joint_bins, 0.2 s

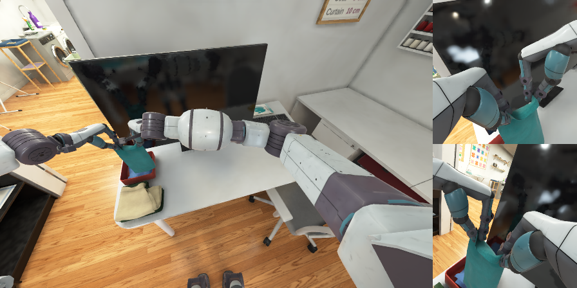R joints 72 12 -82 103 28 -60 71, 587 314 581, 7 35 -93, 85 47 24, 0, tips 19 50 154, 31 66 156, 6 58 152. L joints 75 89 -88 118 63 -20 39, 576 401 587, 21 -30 -93, -96 14 -26, 0, tips 19 -48 154, 30 -61 154, 6 -64 155. Torso joints 570. Base. Head -5 48. Camera 104 -7 1073, 67 -6 -74, -9 -100 0

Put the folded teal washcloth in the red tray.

128 117 127 120 125 125 130 0 128 128 128 128 128 128 128 128 128 127 135 127 122 160 134 93 1 128 128 128 128 128 128 128 128 128 127 128 128 128 128 128
